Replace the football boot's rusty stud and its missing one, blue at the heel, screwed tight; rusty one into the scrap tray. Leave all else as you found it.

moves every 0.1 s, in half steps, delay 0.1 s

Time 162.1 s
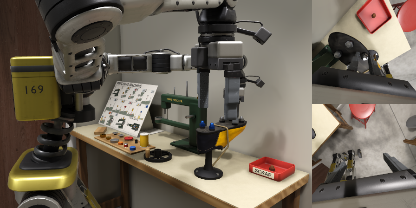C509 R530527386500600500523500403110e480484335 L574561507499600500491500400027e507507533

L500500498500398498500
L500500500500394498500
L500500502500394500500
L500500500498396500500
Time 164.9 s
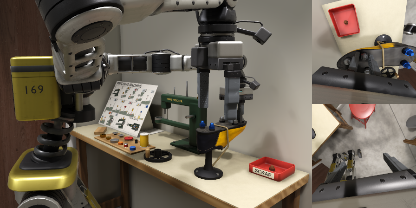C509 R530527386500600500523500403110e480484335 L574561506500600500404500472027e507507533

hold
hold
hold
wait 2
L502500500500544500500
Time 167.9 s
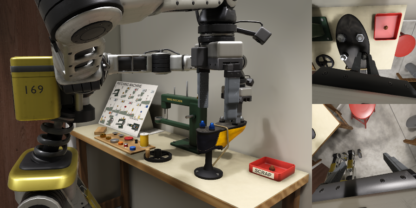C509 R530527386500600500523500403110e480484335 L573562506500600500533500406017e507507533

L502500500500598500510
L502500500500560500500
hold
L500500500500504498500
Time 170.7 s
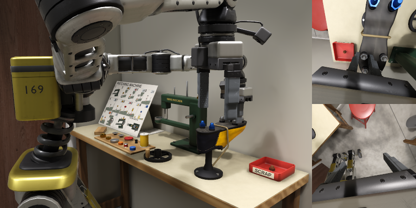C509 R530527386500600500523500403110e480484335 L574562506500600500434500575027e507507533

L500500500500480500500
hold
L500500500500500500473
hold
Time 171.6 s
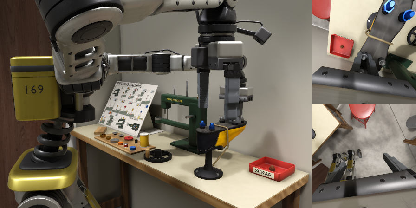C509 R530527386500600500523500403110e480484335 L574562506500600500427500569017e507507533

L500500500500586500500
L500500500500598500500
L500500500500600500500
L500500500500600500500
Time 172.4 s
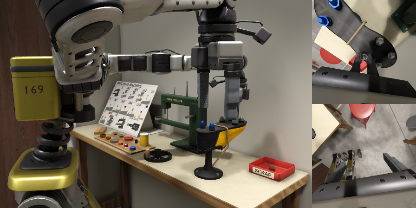C509 R530527386500600500523500403110e480484335 L574562506500600500553500584017e507507533

L500500502500600500500
L500500502500600500500
L500500502500600500500
L502500502500600500500
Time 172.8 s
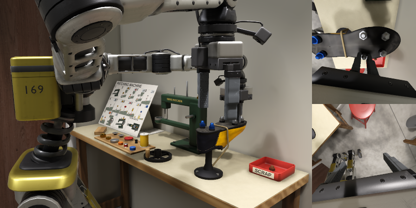C509 R530527386500600500523500403110e480484335 L573562506500600500597500524017e507507533

L502500502500600500500
L502500502500600500500
L502500502500600500500
L502500502500600500500
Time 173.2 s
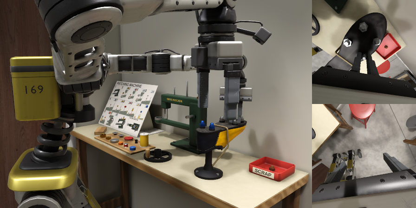C509 R530527386500600500523500403110e480484335 L573562506500600500586500450017e507507533

L502500502500596500500
L502500502500578500500
L502500502500560500500
L502500502500552500500
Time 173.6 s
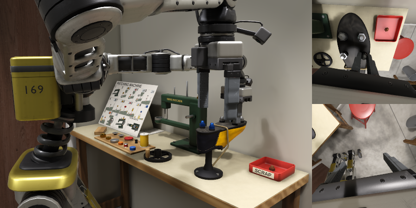C509 R530527386500600500523500403110e480484335 L573562506500600500538500408017e507507533

L502500502500548500500
L502500500500530500500
L502500500
hold
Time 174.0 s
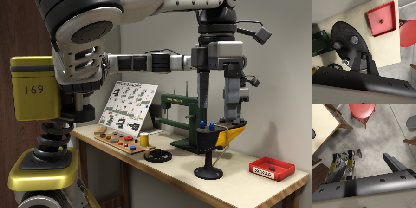C509 R530527386500600500523500403110e480484335 L573562506500600500513500401018e507507533

hold
L502500500500516500500
L502500500500524498500
L500500500500518498500
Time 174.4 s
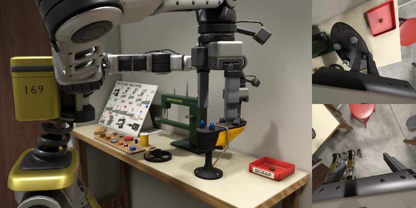C509 R530527386500600500523500403110e480484335 L574562506499600500509500400018e507507533

hold
hold
L500500502500504500514
hold
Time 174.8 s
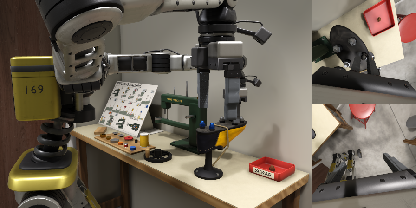C509 R530527386500600500523500403110e480484335 L574562506500600500502500400018e507507534

hold
hold
hold
hold
L500486500
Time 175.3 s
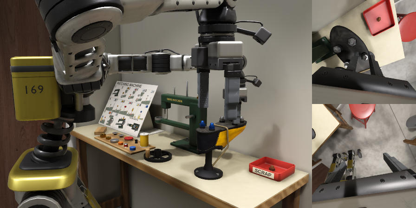C509 R530527386500600500523500403110e480484335 L574562507500600500501500400032e507507534

L498468500500500500540
L492442499500500500540
L482422501500500502540
L457418502500500502519
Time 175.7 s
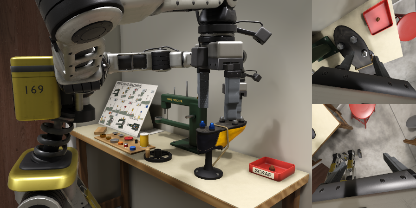C509 R530527386500600500523500403110e480484335 L572552506500600500501500400072e506501535

L431426501500500500500
L418438503
L418448503
L431458501
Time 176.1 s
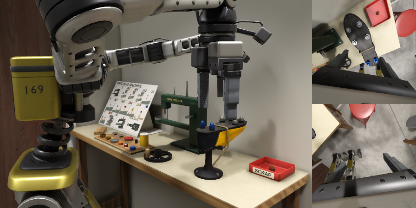C509 R530527386500600500523500403110e480484335 L557537507501600500500500400090e498495550

L447468502
L463478501
L478488500e490484510
L490496500e493488507
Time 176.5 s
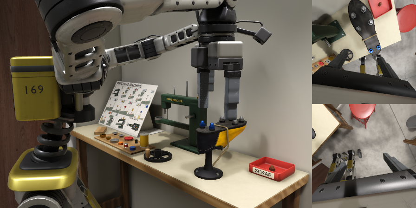C509 R530527386500600500523500403110e480484335 L547530507500600500501500400090e495493554

Le498494502
hold
hold
hold
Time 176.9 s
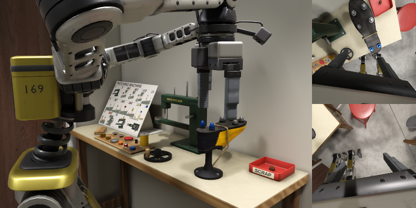C509 R530527386500600500523500403110e480484335 L546530508500600500501500400090e494491555

hold
hold
hold
hold
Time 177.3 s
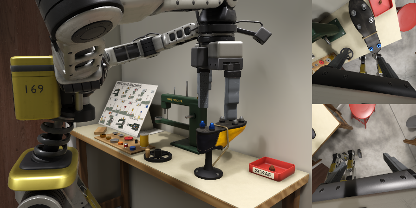C509 R530527386500600500523500403110e480484335 L546530508500600500501500400090e494491555

hold
hold
hold
hold
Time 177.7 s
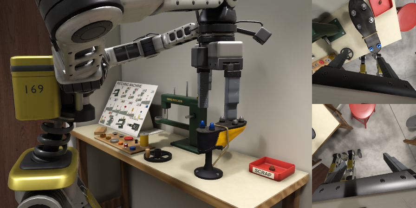C509 R530527386500600500523500403110e480484335 L546530507500600500501500400090e494491555

done
